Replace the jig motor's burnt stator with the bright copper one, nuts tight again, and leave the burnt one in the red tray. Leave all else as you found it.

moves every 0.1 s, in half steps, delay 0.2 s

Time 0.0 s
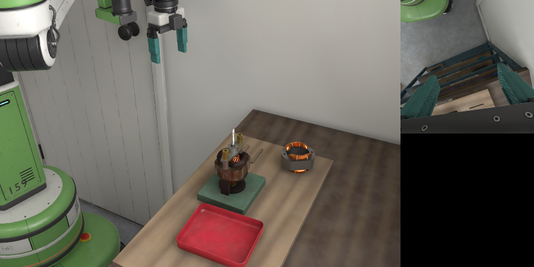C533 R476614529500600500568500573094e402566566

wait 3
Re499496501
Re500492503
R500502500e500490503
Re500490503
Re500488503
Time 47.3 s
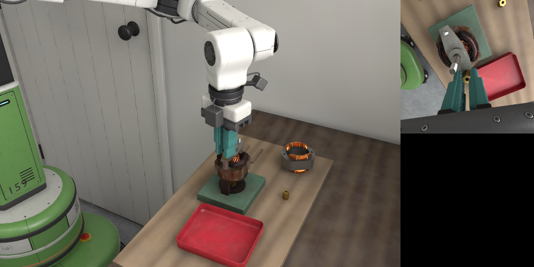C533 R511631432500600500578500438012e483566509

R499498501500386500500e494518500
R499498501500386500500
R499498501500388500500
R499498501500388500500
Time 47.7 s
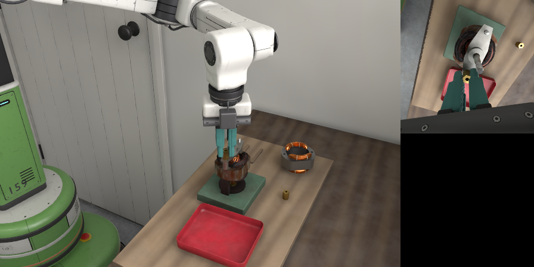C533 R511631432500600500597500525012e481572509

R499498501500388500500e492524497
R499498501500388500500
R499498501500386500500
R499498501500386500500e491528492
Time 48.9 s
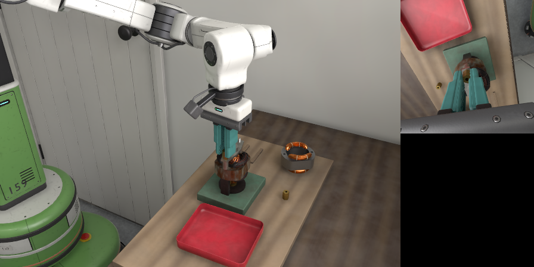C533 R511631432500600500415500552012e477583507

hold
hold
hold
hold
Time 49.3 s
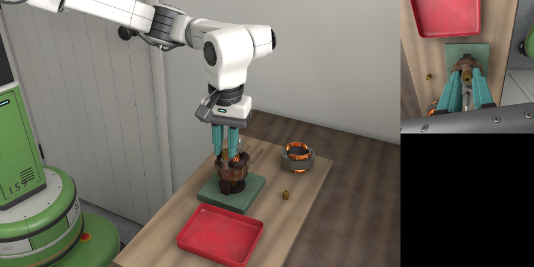C533 R511630432500600500406500534019e477584506

hold
R500500500500544500500
R500500500500590500500e509474510
R500500500500610500500
R499498501499610501500
R499500501499610501500e509470508
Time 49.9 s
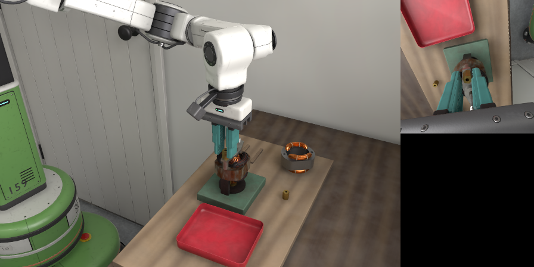C533 R511631432500600500421500561019e478582507

R500500500500610500500
R500498500500612500500
R500498500500612500500e510472505
R500498500500612500500
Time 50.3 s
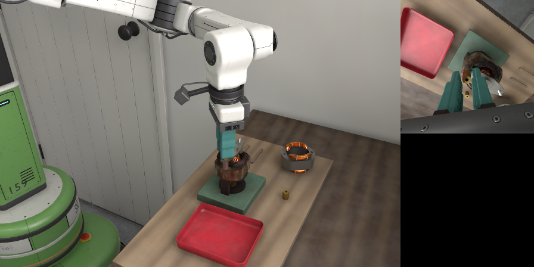C533 R511631432500600500498500600019e480575509

R500500500500610500500
R500500500500610500500e507476502
R499500501500612500500
R500498500500612500500e507474502
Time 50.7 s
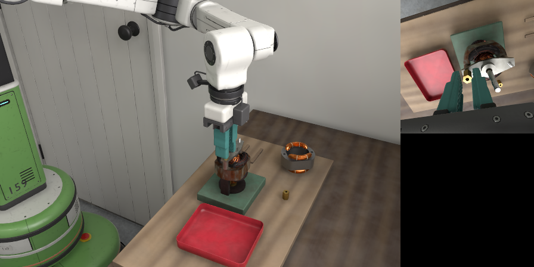C533 R511631432500600500564500577019e481571509

R500500500500610500500
R500498500500610500500
R499500499500612500500e506480498
R500500500500612500500
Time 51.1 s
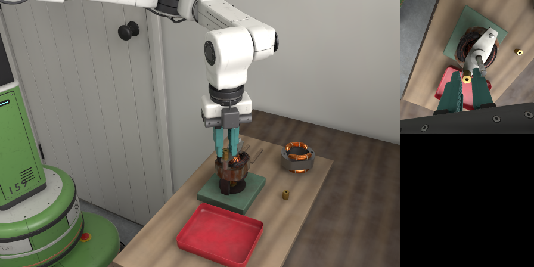C533 R511631432500600500600500497019e483565509

R500500500500612500500
R499500501500610500500e503484503
R500498500500610500500
R500498500500612500500e503482503
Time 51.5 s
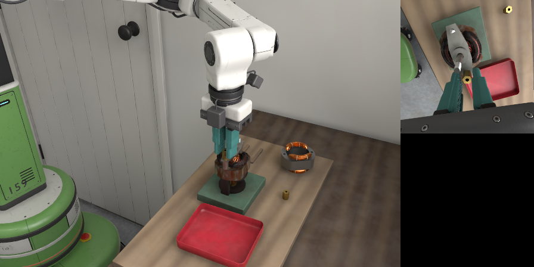C533 R511631432500600500567500426019e484561509

R500500500500612500500
R500500500500610500500e503484500
R499500499499610501500
R500498500499612501500
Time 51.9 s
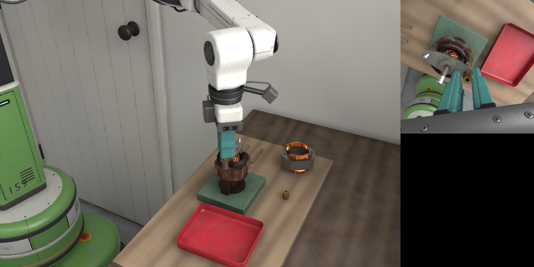C533 R511631432500600500493500400019e485558509

R499498501500604500500e503484500
R499498501500566500500
R500500500500526500500
hold
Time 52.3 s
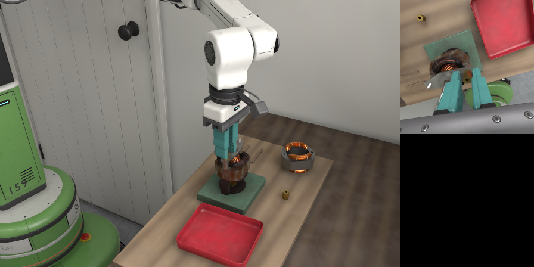C533 R511630432500600500427500432019e485555509

R500500500500500500481
hold
hold
hold
hold
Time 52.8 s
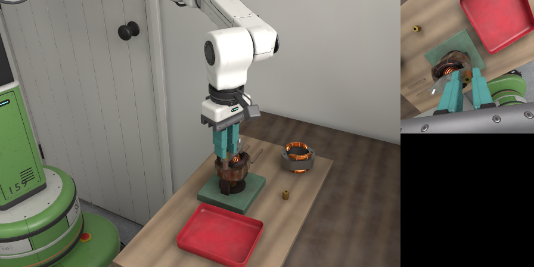C533 R511631432500600500423500436019e485555509

hold
R500498500500492500500
R500498500500456500500
R500498500500414500500
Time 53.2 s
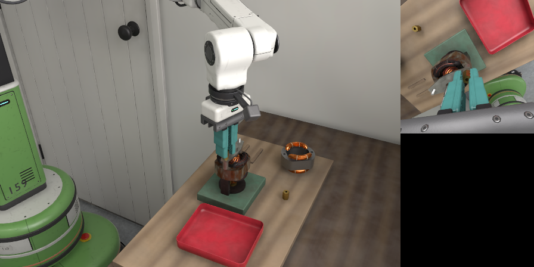C533 R511631432500600500424500435012e485555509

R500498500500394500500e499510499
R500498500500390500500
R500498500500388500500
R500498500500388500500e497510503
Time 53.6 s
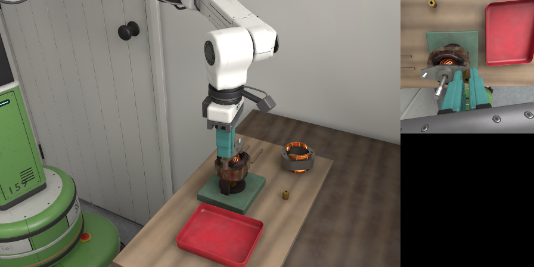C533 R511631432500600500484500401012e485558509

R500498500500388500500
R500498500500390500500
R500498500500390500500e497514500
R500498500500388500500
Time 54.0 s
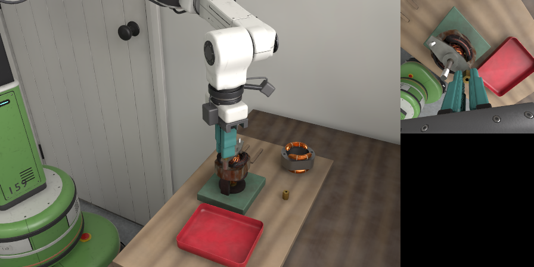C533 R511631432500600500552500415012e484560509

R500498500500388500500
R499498501500388500500e496518498
R499498501500388500500
R499498501500390500500e496516498
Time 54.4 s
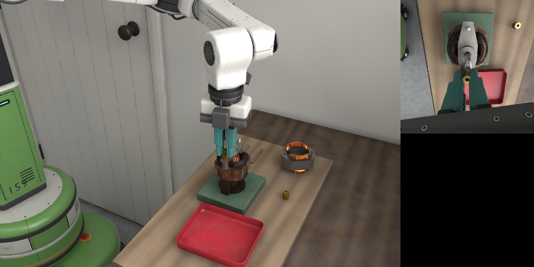C533 R511631432500600500598500478012e483564510

R499498501500390500500
R499498501500388500500e494518500
R499498501499388501500
R499498501499390501500
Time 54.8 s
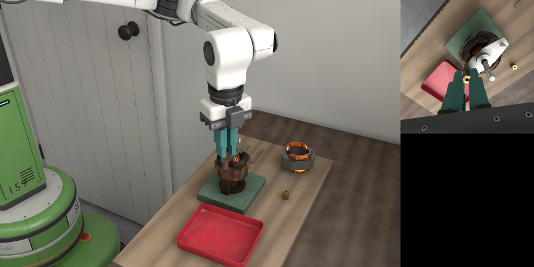C533 R511631432500600500583500555012e482568509

R499498501500390500500e495522497
R499498501501388501500
R499498501501388501500e493522495
R499498501500388500500
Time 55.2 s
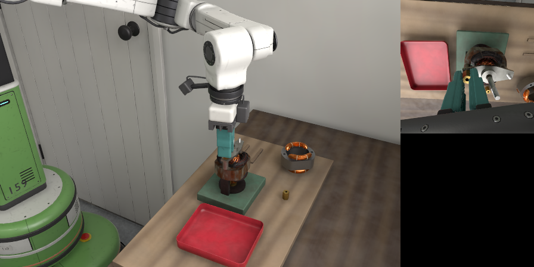C533 R511631432500600500508500600012e480574509

R499498501500390500500e490526495
R500498500500390500500
R500498500500388500500e489528494
R500498500500396500510
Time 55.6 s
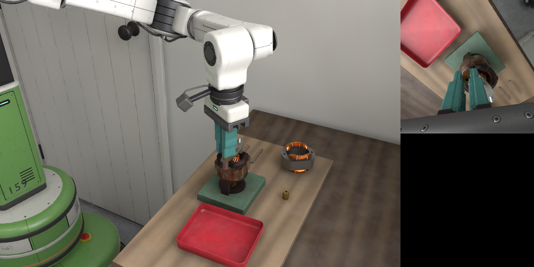C533 R511630432500600500434500575012e478580508

R500498500500434500507
R500498500499474501500
hold
hold
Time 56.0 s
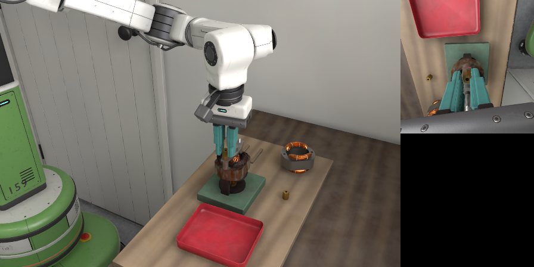C533 R511630432500600500406500534020e477584506

hold
hold
hold
R500500500500546497500e507482507
R500500500500590497500
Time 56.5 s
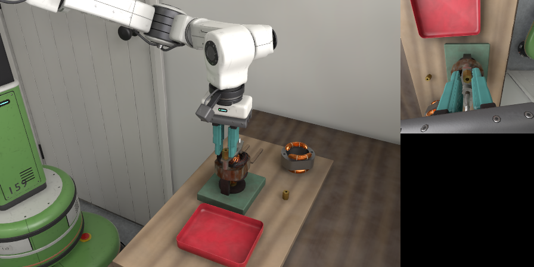C533 R511630432499600500406499534019e477584506

R499500501500610500500
R497500500501610501500e512468508
R500500500500610500500
R500498500500612500500
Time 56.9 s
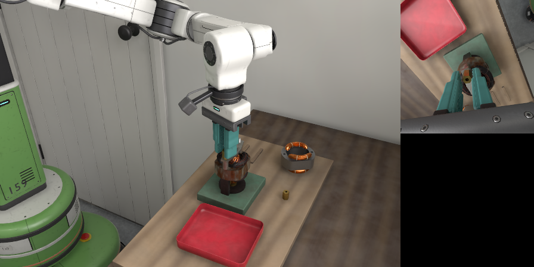C533 R511631432500600500442500582019e478580508

R500498500500612500500e510470505
R499498499500612500500
R500500500500610500500
R500500500500610500500e508474501
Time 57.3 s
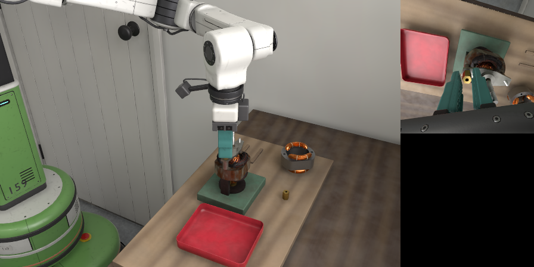C533 R511630432500600500519500598019e480574509

R500500500500610500500
R500498500500612500500
R499500501500612500500e506478500
R499500501501612499500
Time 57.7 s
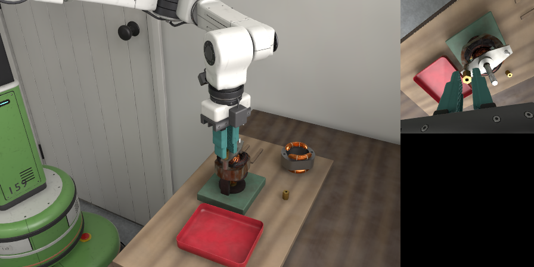C533 R511631432500600500589500546019e482568510

R500500500501610499500
R499500499500610500500e506480500
R500498500500612500500
R500498500500612500500
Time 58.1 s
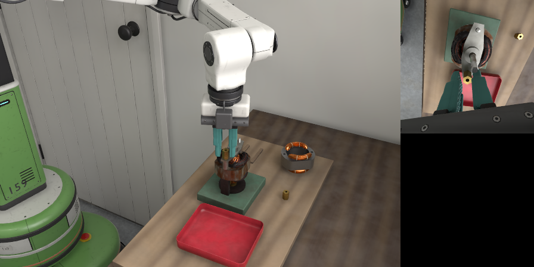C533 R511631432500600500595500468019e483563510

R500498500500610500500e504482499
R500500500500610500500
R500500500500612500500
R500500500500612500500e503484500
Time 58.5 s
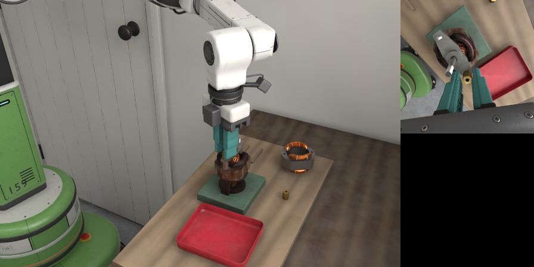C533 R511630432500600500551500414019e484560510

R500498500500612500500
R500498500500610500500
R499500501501610499500
R499500501501604499500
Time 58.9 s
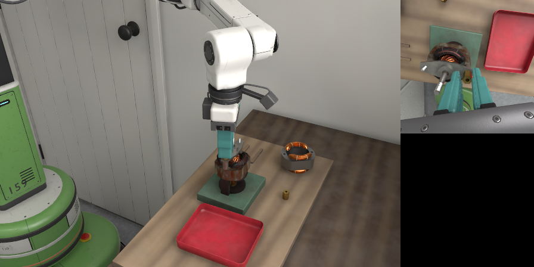C533 R511631432500600500473500404019e485557509

R499500499500568500500
hold
hold
R500498500500500500481
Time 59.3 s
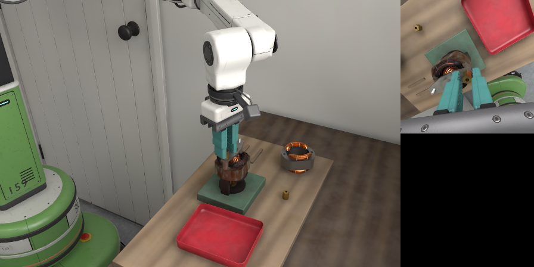C533 R511631432501600500424500436019e485556509

hold
hold
hold
hold
hold
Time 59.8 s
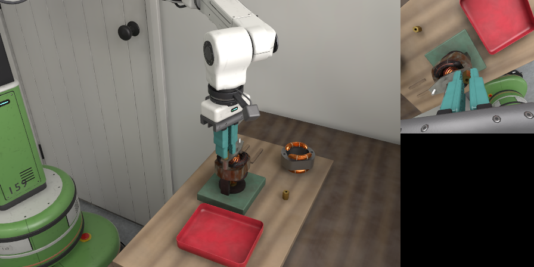C533 R511631432500600500423500436013e485556509

R500500500500492500500
R500500500500454500500
R500500500500414500500
R500500500500394500500
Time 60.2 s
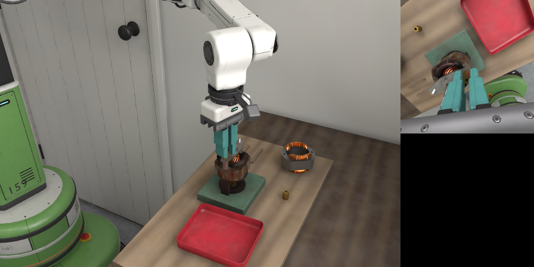C533 R511631432500600500425500434012e485556509

R500500500500390500500e496516504
R500500500500390500500
R500500500500388500500e496514504
R500500500499388499500
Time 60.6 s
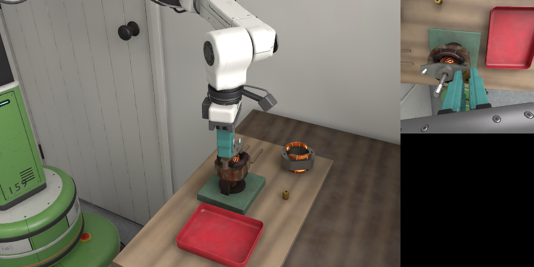C533 R511631432500600500494500400012e484561509

R500500500499388499500e496516501
R500500500500390500500
R500500500499390501500e496516501
R500500500497388500500
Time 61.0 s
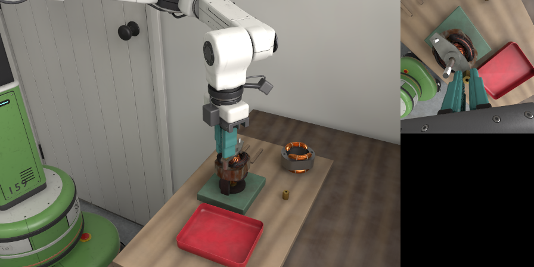C533 R511631432500600500568500427012e483564509

R500500500500388500500
R500500500500388500500
R500500500500390500500e494518500
R500500500500390500500
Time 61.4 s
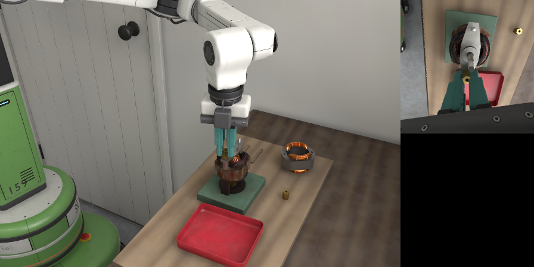C533 R511631432500600500600500498012e482569509

R500500500500388500500
R500500500499388499500e492524499
R500500500499388499500
R500500500500390500500
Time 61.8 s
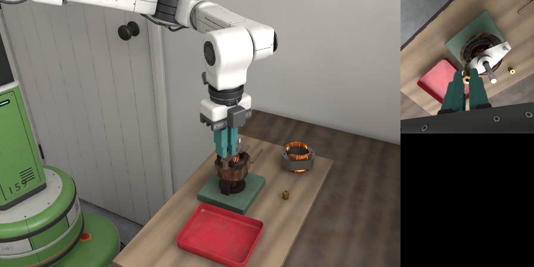C533 R511631432500600500571500571012e481573509

R500500500500390500500e490528495
R500500500500388500500
R500500500499388499500
R500500500499388499500e488530495
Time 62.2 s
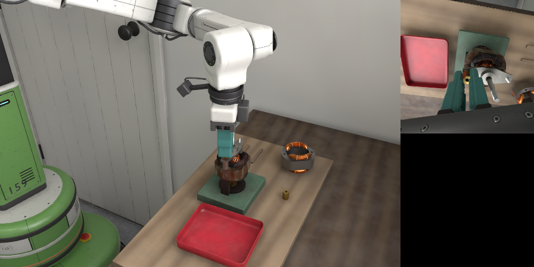C533 R511630432500600500508500600012e479578508

R500500500497390500500e494512500
R500500500499390501500e499502501
R500500500500396500510
R500500500500432500507
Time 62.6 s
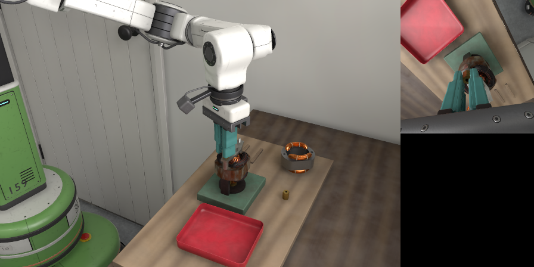C533 R511630432500600500434500575012e477583507

hold
hold
hold
hold
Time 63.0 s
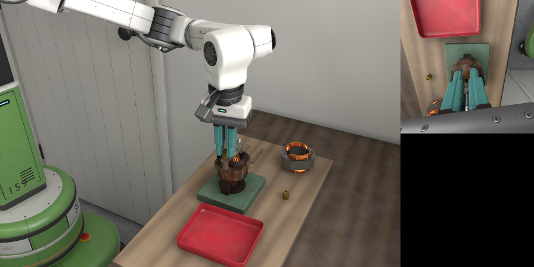C533 R511630432500600500406500534015e476585506

hold
hold
R499498501500544500500e507482507
R499498501500588500500
R500498500500610500500
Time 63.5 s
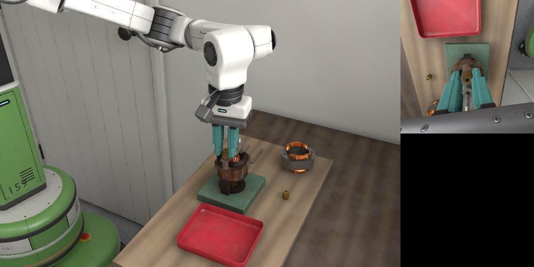C533 R511631432500600500406500534019e476585506

R499500499500610500500e512468508
R500500500500610500500
R501498501500612500500
R500500500500612500500e510470505
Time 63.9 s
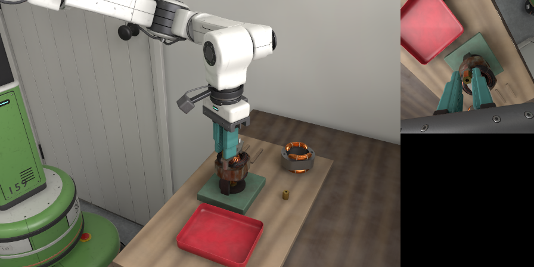C533 R510631432500600500460500591019e479577508

R499500499500612500500
R500498500500610500500
R500498500500610500500e508472503
R500500500500612500500
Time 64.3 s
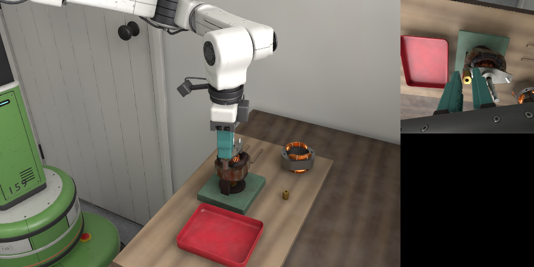C533 R511631432500600500538500592019e481572509

R499500501500612500500
R499500501500610500500
R500498500500610500500e507474502
R499498499500612500500
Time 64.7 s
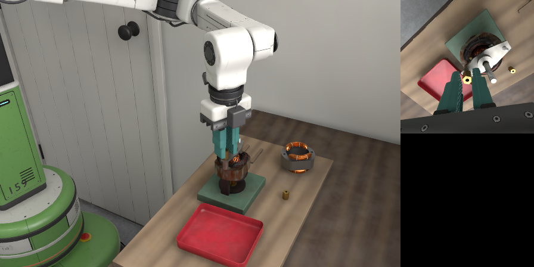C533 R511631432500600500593500536019e482567510

R500500500501612499500
R500500500500612500500
R500500500500610500500e504480502
R500498500500610500500
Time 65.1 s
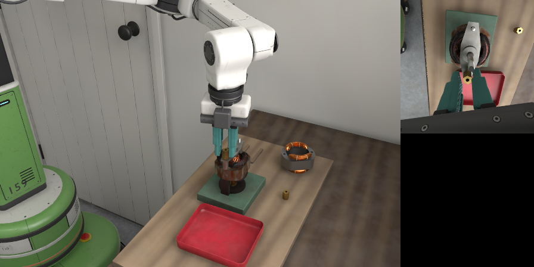C533 R511631432500600500591500458019e483563509

R500498500500612500500
R500500500500612500500e503484500
R500500500500610500500
R499498501500610500500
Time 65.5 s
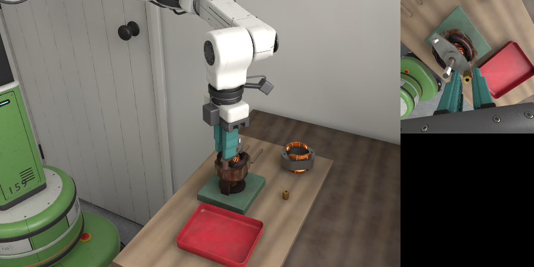C533 R511631432500600500532500405019e484559509

R497500500500612500500e503486500
R500500500500612500500
R500500500500604500500
R500498500500566500500
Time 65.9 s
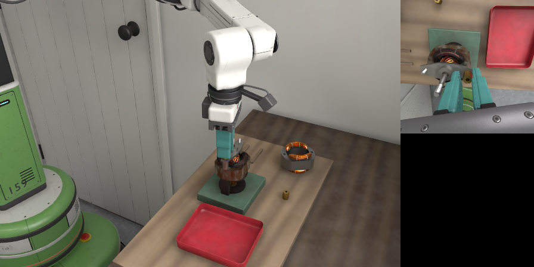C533 R510631432500600500464500407019e485557509

R500498500500526500500
hold
R500500500500500500481
hold
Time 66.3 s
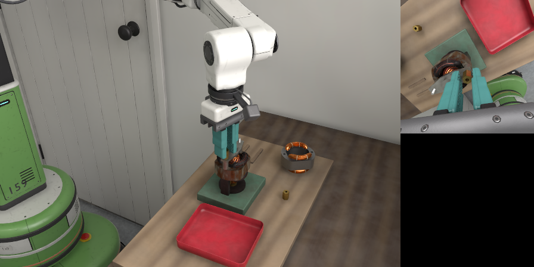C533 R511631432500600500423500436019e485556509

hold
hold
hold
hold
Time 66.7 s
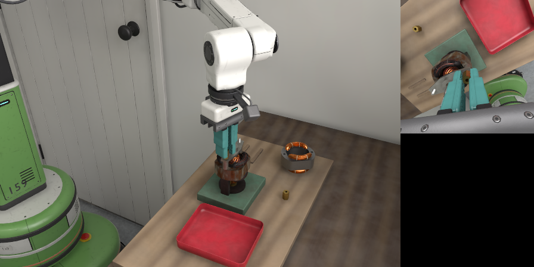C533 R511631432500600500423500436013e485556509

R500500500500492500500e501494499
R500500500500454500500e500500500
R500500500500414500500
R500500500500394500500e497512503
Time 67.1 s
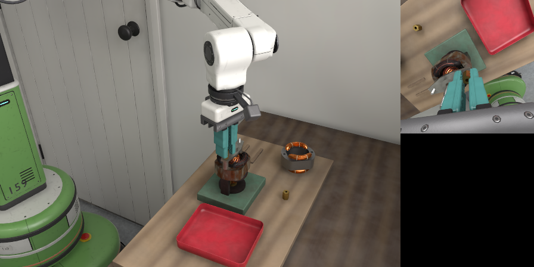C533 R511631432500600500427500432012e485556509

R500498500500390500500
R500500500500388500500
R500500500499388499500e497512503
R500500500499390499500
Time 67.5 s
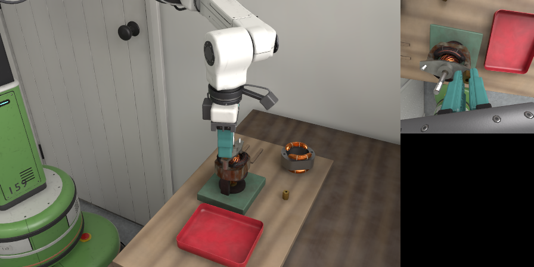C533 R511631432500600500504500400012e484559509

R499498501500390500500
R499498501500388500500e496516501
R499500501500388500500
R500500500500388500500e496514501
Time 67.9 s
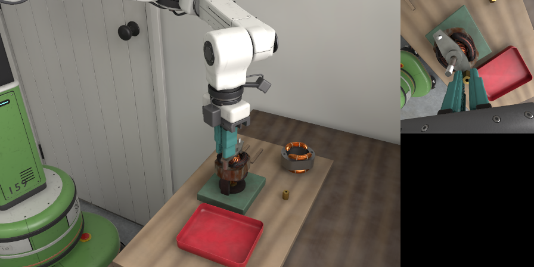C533 R511631432500600500568500426012e484561509

R500498500500388500500
R499498501500390500500
R499498501500390500500e494518502
R499498501500388500500
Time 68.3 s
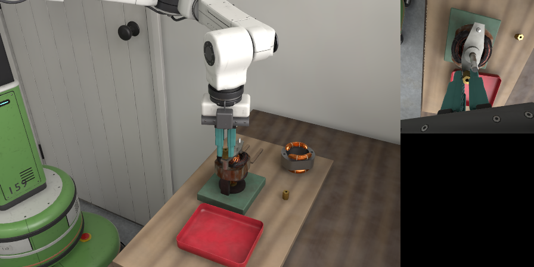C533 R511631432500600500600500498012e483565509

R499498501500388500500e494518500
R499498501500390500500
R499498501500390500500
R499498501499388499500e492524499
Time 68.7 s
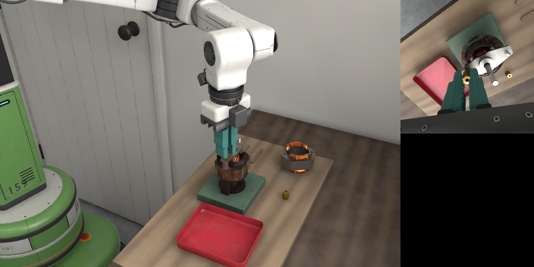C533 R511631432500600500571500571012e482569509

R499498501499388499500
R499498501500388500500e492524499
R499498501499388501500
R499498501499390501500e490526495
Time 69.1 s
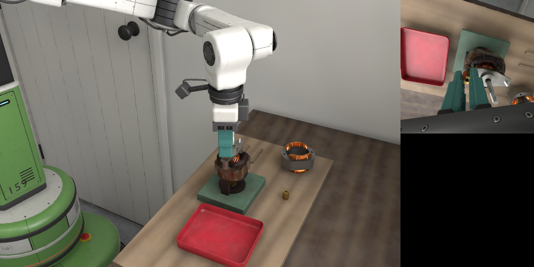C533 R511631432501600500498500600012e480574509

R499498501500390500500
R500498500500388500500e491528492
R500498500500396500510
R499498501500434500507
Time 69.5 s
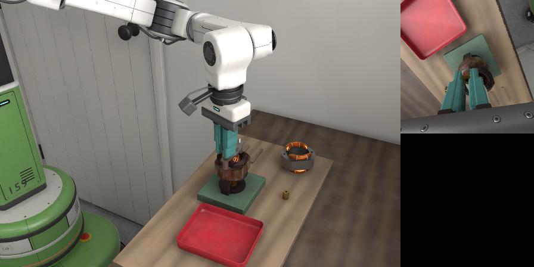C533 R511630432500600500420500560012e478582507

R499500501500474500500
hold
hold
R499498499
